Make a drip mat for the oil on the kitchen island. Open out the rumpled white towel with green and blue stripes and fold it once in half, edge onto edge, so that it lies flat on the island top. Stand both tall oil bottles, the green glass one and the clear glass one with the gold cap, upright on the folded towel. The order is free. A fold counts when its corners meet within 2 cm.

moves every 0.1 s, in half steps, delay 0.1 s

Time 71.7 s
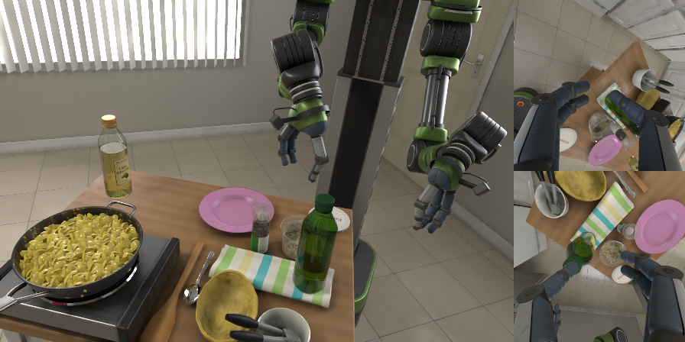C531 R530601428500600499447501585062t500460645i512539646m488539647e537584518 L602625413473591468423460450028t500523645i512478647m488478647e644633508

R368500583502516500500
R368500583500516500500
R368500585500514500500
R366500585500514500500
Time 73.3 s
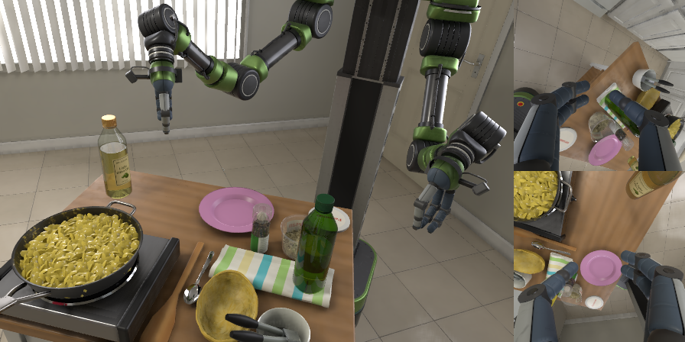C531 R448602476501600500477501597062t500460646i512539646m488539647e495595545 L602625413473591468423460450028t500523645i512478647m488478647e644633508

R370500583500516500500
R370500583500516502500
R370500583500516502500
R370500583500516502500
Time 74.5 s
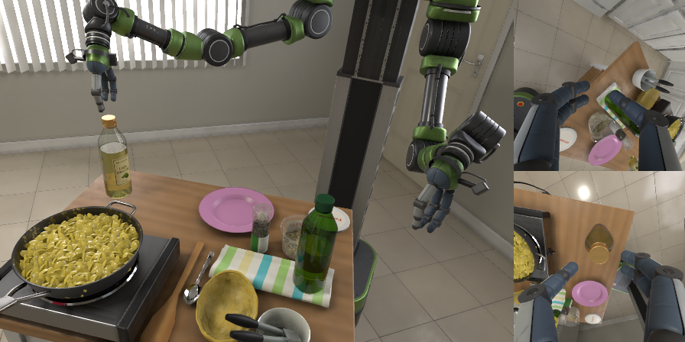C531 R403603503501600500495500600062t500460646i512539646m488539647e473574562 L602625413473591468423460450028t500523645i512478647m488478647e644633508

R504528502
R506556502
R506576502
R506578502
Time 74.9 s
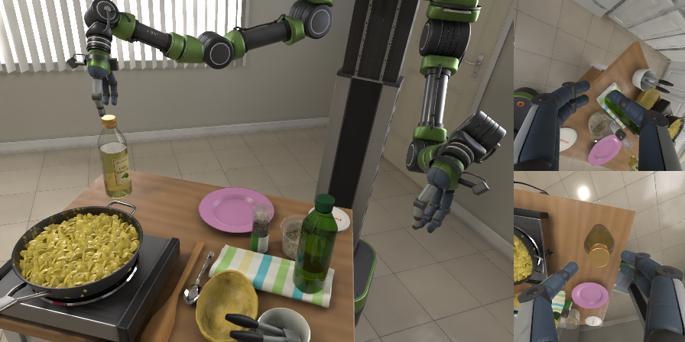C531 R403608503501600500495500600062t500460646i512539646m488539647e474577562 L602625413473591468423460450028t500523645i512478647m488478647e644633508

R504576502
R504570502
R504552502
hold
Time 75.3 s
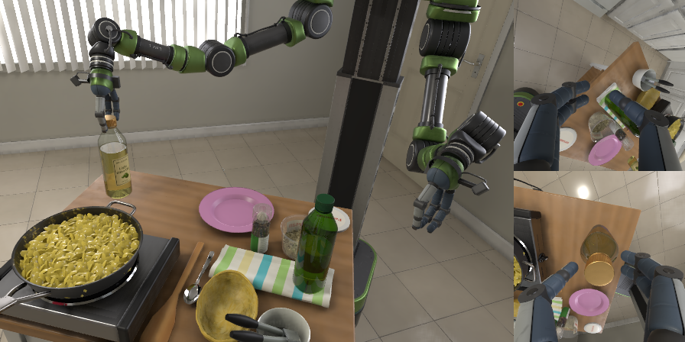C531 R403619503501600500495500600062t500460646i512539646m488539647e475583563 L602625413473591468423460450028t500523645i512478647m488478647e644633508

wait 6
R504496502
hold
hold
R504496502
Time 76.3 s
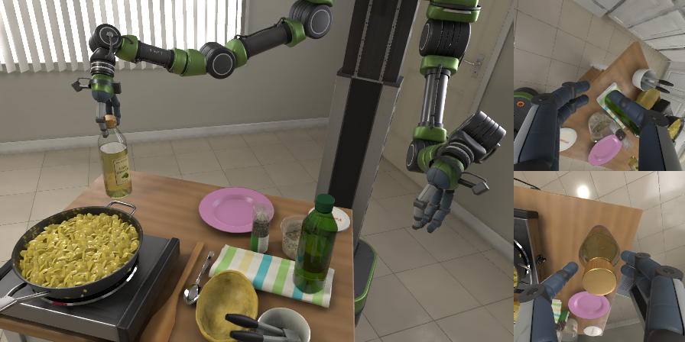C531 R403622503501600500495500600062t500460646i512539646m488539647e476585563 L602625413473591468423460450028t500523645i512478647m488478647e644633508

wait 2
Rt500505500i500495500m500495500
hold
Rt500505500i500495500m500495500
Rt500505500i500495500m500495500
Rt500506500i500495500m500495500
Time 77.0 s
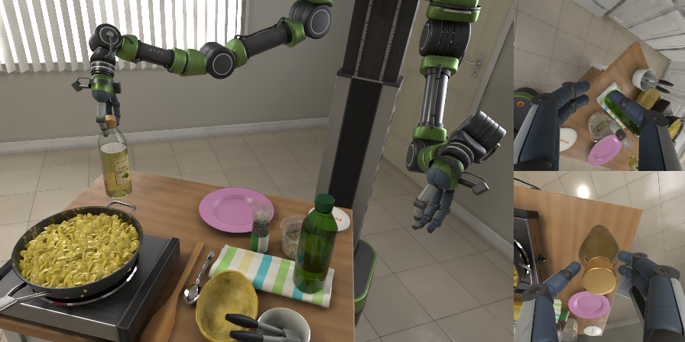C531 R403622503501600500495500600053t500465646i512534647m488534647e476585563 L602625413473591468423460450028t500523645i512478647m488478647e644633508

Rt500506500i500495500m500495500
Rt500506500i500495500m500495500
Rt500506500i500495500m500495500
Rt500506500i500495500m500495500
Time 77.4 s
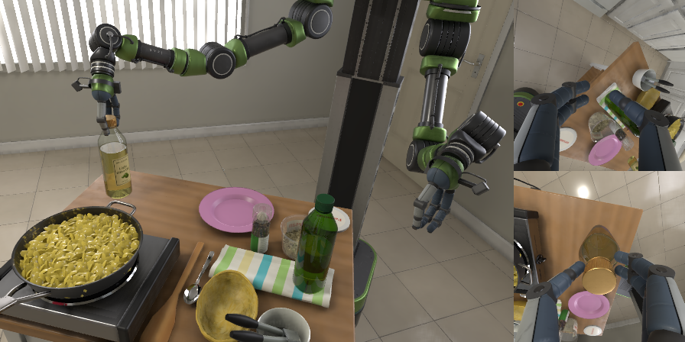C531 R403622503501600500495500600040t500471646i512529647m488529647e476585563 L602625413473591468423460450028t500523645i512478647m488478647e644633508

Rt500501499i500495500m500495500
Rt500500499i500495500m500495500
Ri500495500m500495500
Ri500495500m500495500
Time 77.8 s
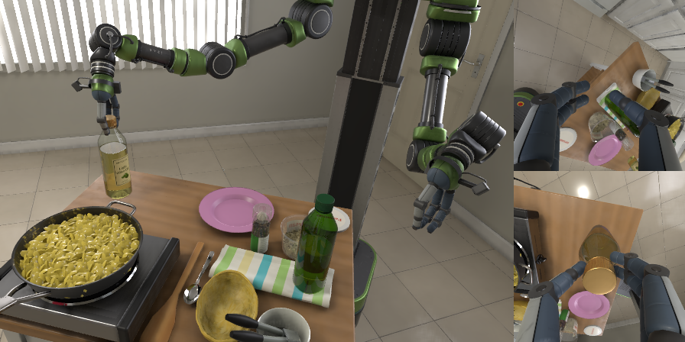C531 R403622503501600500495500600033t500473646i512523647m488523647e476585563 L602625413473591468423460450028t500523645i512478647m488478647e644633508

Rt500501500i500495500m500500499
Rt500501500i500495500m500501500
Rt500506499i500497499m500495499
Rt500517494i500489495m500487496
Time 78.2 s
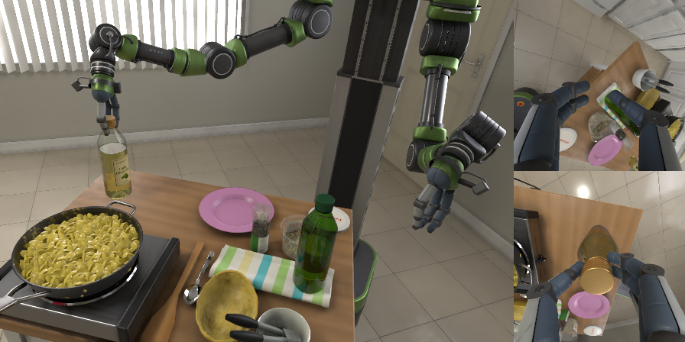C531 R403622503501600500495500600032t500471646i512519647m488522646e476585563 L602625413473591468423460450028t500523645i512478647m488478647e644633508

Rt500519493i500488495m500486495
Rt500520493i500486495m500486495
Rt500521493i500484494m500484494
Rm500483494
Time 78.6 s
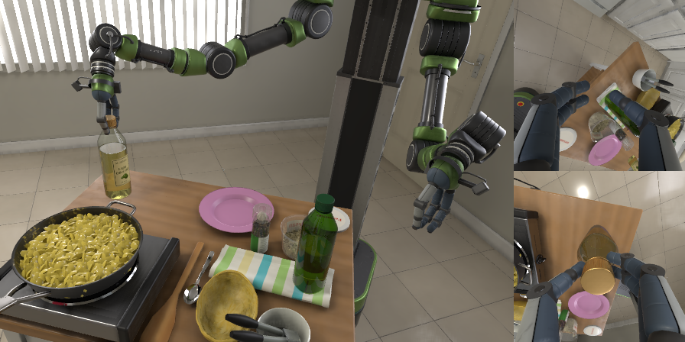C531 R403622503501600500495500600029t500474645i512519646m488520646e476585563 L602625413473591468423460450028t500523645i512478647m488478647e644633508

Ri500483494
Rt500521492m500482493
Rt500524490i500481492m500480492
Rt500527489i500479491m500478491
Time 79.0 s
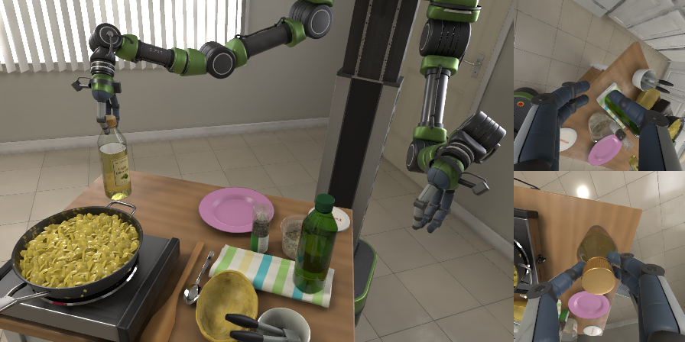C531 R403622503501600500495500600028t500474645i512519646m488520646e476584563 L602625413473591468423460450028t500523645i512478647m488478647e644633508

R504480504i500478491m500477491
R504444502
R506408500
R510378493
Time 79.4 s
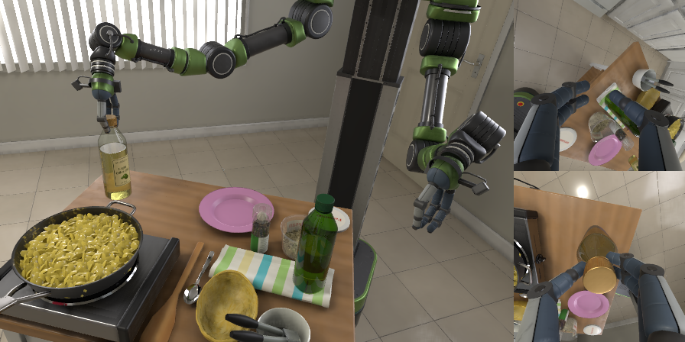C531 R403621504501600501495499600025t500476644i512517646m488519646e476584563 L602625413473591468423460450028t500523645i512478647m488478647e644633508

R531368478498498502500
R560386453498494502500
R586418429498490500500
R602452411500488500500
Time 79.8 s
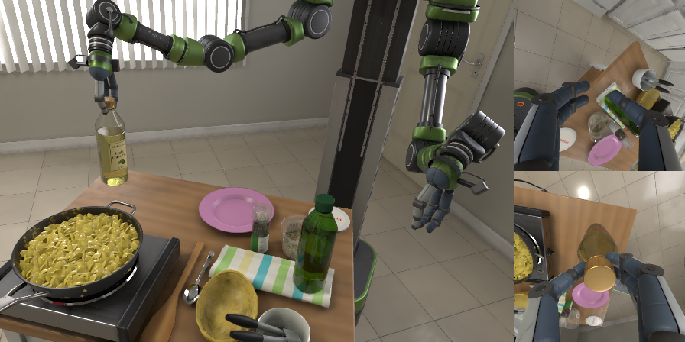C531 R406604501500600500494500600025t500476644i512517646m488519647e475578560 L601625413473591468423460450028t500523645i512478647m488478647e644633508

R609474400500488500500
R611486400500488500500
R613486400498488500500t500524490m500477490
R615488400498488500500
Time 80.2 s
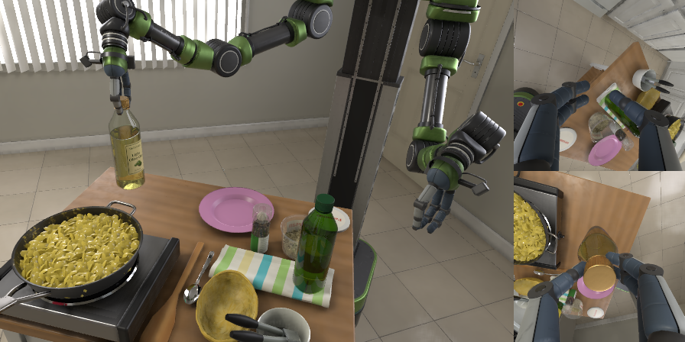C531 R421599486500600501488499599025t500476644i512517646m488519647e481580552 L602625413473591468423460450028t500523645i512478647m488478647e644633508

R615488400498488500500
R617488398500488500500
R615486398498488500500
R615488398498486498500
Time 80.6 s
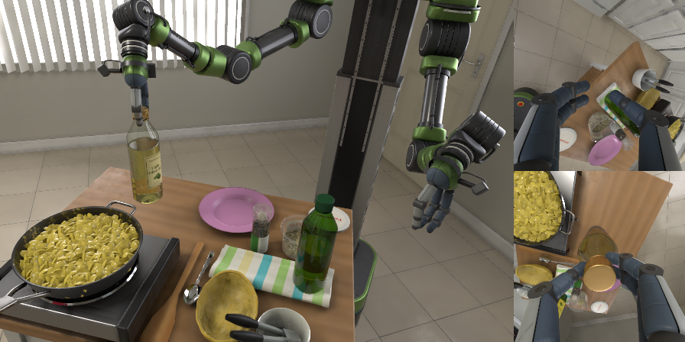C531 R437599470500600500482500598025t500476644i512517646m488519647e490582543 L602625413473591468423460450028t500523645i512478647m488478647e644633508

R615488400498488500500
R615488400498488500500
R615488402498488500500
R615488402498486500500
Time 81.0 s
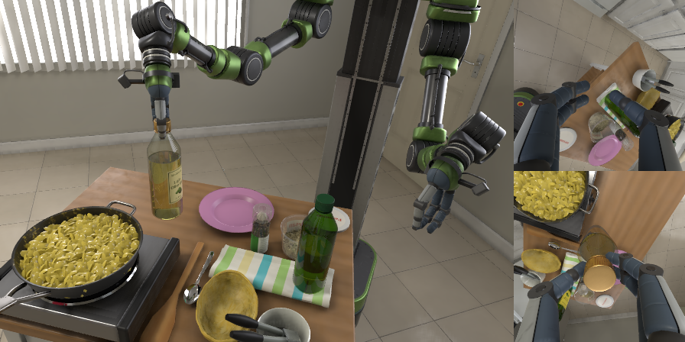C531 R454599454500600500475500597025t500476644i512517646m488519647e498579534 L602625413473591468423460450028t500523645i512478647m488478647e644633508

R617492408498486500500
R622496418500484500500
R625500432500482500500
R629504445498478500500
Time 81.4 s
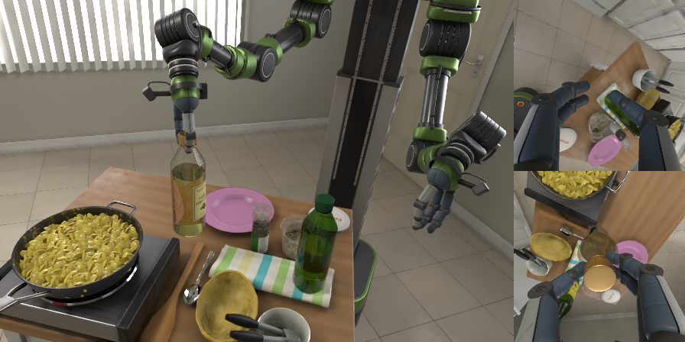C531 R472599439500600500468500595025t500476644i512517646m488519647e507573527 L602625413473591468423460450028t500523645i512478647m488478647e644633508

R628510459498474500500
R627522471498470498500
R613530480498474498500
R592542489
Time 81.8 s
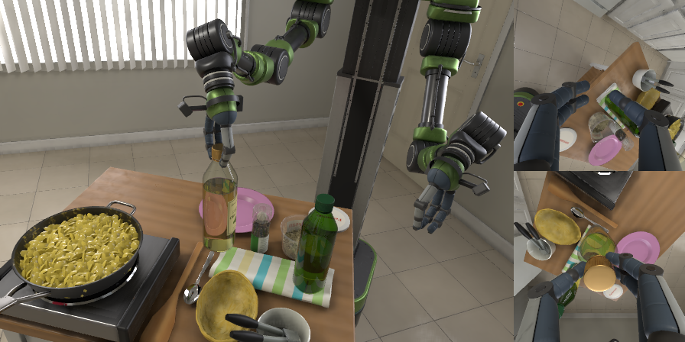C531 R491601431500600500457500590025t500476644i512517646m488519647e517574522 L602625413473591468423460450028t500523645i512478647m488478647e644633508

R568550497500492500500
R548558502t500523491i500480491m500476489
R532558504
R520550505
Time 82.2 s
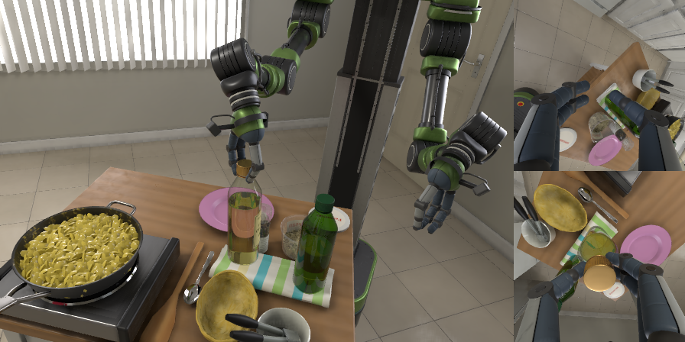C531 R504610429500600500450500587025t500476644i512517646m488519647e523582522 L602625413473591468423460450028t500523645i512478647m488478647e644633508

R512538505
R506528506
R504518506
hold
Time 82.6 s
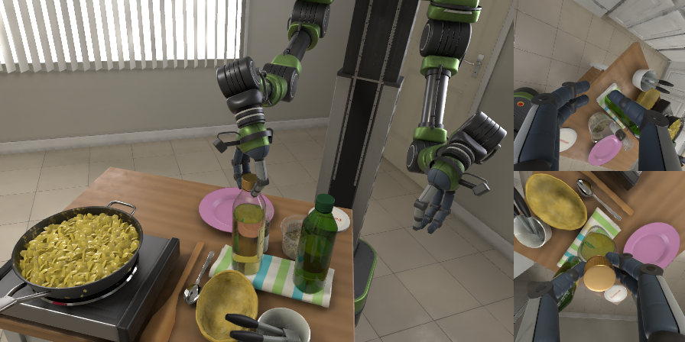C531 R506618429500600500450500587025t500476644i512517646m488519647e525587523 L602625413473591468423460450028t500523645i512478647m488478647e644633508

hold
hold
hold
R502504502t500518494i500485493m500482492
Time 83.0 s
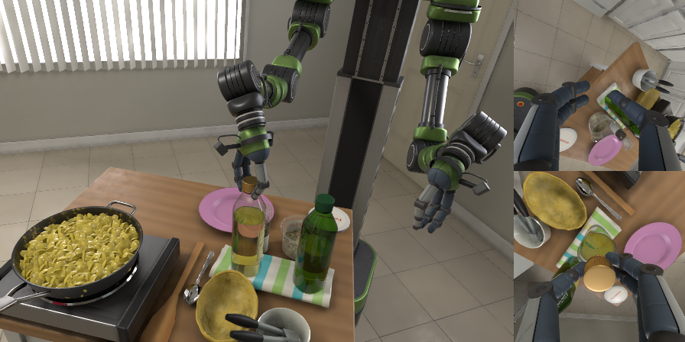C531 R506619429500600500450500587025t500476644i512517646m488519647e525588523 L602625413473591468423460450028t500523645i512478647m488478647e644633508

Rt500506498i500495498m500494498
R504502500t500499500i500501500m500501500
R506500500t500498500i500502500m500502500
R506500498t500497500i500503500m500503500
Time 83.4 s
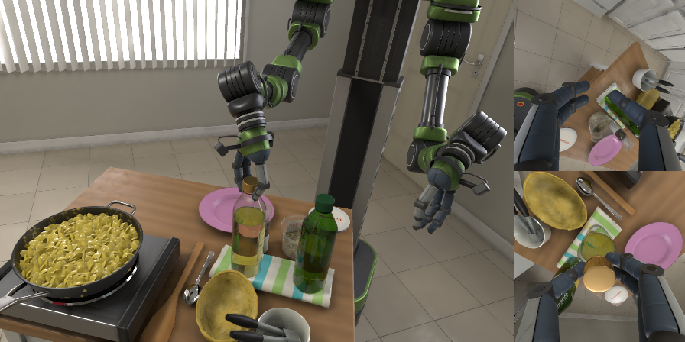C531 R507620428500600500450500587027t500475644i512518646m488520647e525587523 L602625413473591468423460450028t500523645i512478647m488478647e644633508

R506494498t500496500i500504500m500504500
R504472500t500487501i500518501m500516500
R502444502t500486501i500519501m500517500
R500416504t500491501
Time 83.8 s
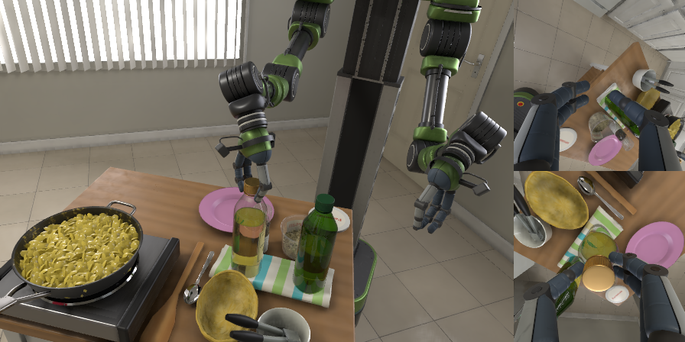C531 R507619427500600500450500587040t500468645i512525646m488527647e525586522 L602625413473591468423460450028t500523645i512478647m488478647e644633508

R499400510t500497500
R484402533496506498500m500502500
R467416564492512498500
R449440593486518497500
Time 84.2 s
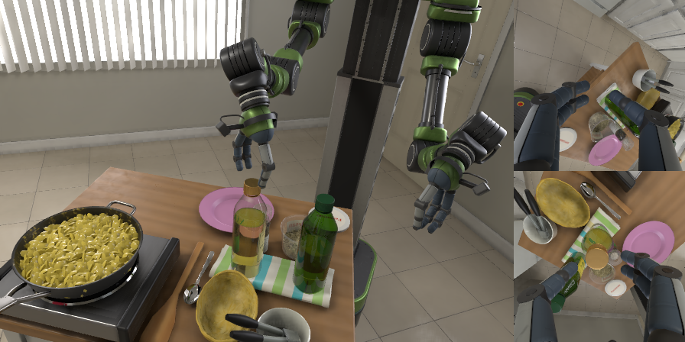C531 R507606428500600500450501587062t500460645i512539647m488539647e524581521 L602625413473591468423460450028t500523645i512478647m488478647e644633508

R436460613484520497500
R430474626484522495500
R429480630484524495500
R429482630484524495500
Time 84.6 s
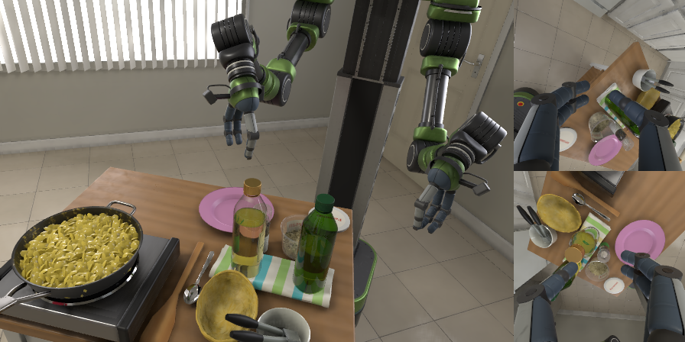C531 R499598443501600491459509591062t500460645i512539647m488539647e519594528 L602625413473591468423460450028t500523645i512478647m488478647e644633508

R432484624484522495500
R451488593488516497500
R471494558494510498500
hold
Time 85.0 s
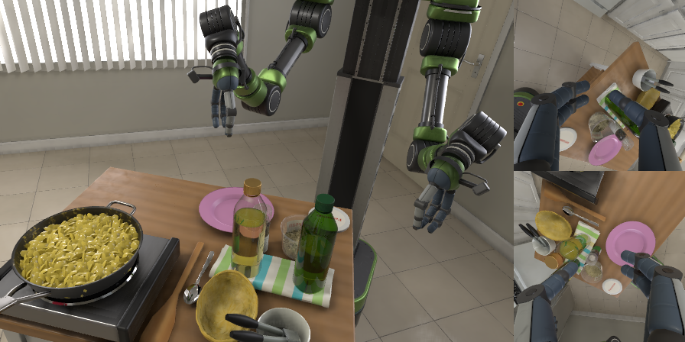C531 R488595461502598482470518594062t500460645i512539647m488539647e513606539 L602625413473591468423460450028t500523645i512478647m488478647e644633508

hold
hold
hold
hold
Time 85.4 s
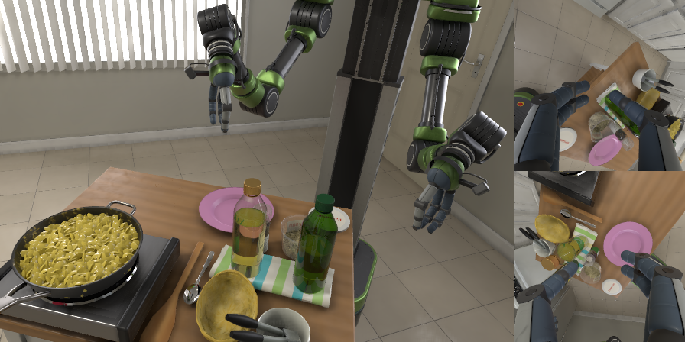C531 R487595463502598481472519594062t500460645i512539647m488539647e512607540 L602625413473591468423460450028t500523645i512478647m488478647e644633508

hold
R498498504
R496500502
hold
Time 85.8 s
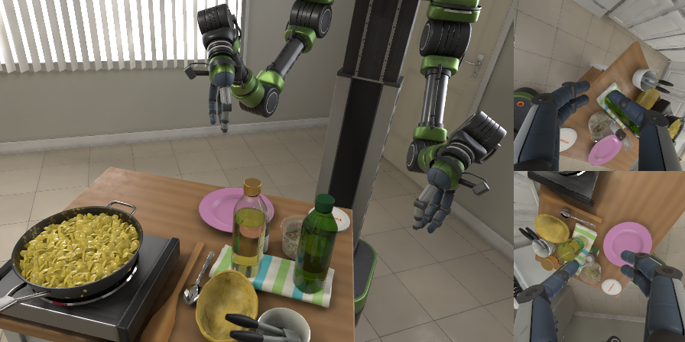C531 R487595464502598481472519594062t500460645i512539647m488539647e512607540 L602625413473591468423460450028t500523645i512478647m488478647e644633508

hold
hold
hold
R502498504
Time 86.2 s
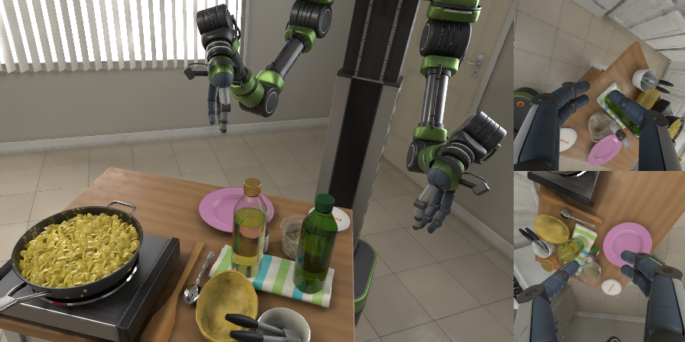C531 R486595464502598481472519594062t500460645i512539647m488539647e511607540 L602625413473591468423460450028t500523645i512478647m488478647e644633508

hold
hold
hold
hold
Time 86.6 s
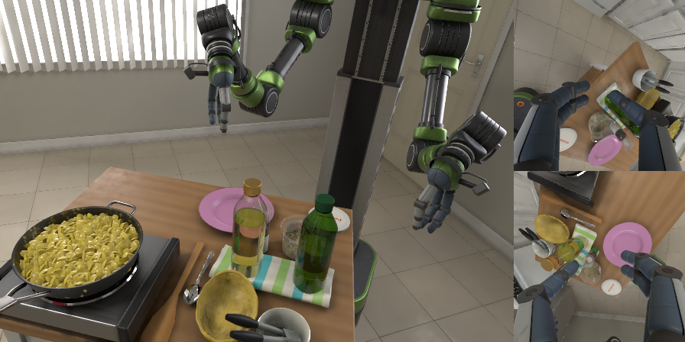C531 R486595464502598481472519594062t500460645i512539647m488539647e512607540 L602625413473591468423460450028t500523645i512478647m488478647e644633508

hold
hold
hold
hold
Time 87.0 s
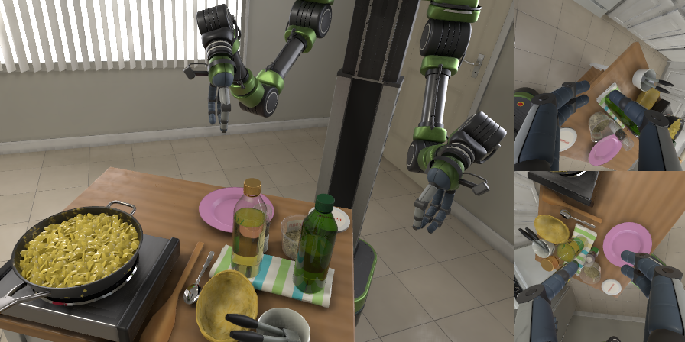C531 R486595464502598481472519594062t500460645i512539647m488539647e512607540 L602625413473591468423460450028t500523645i512478647m488478647e644633508

done
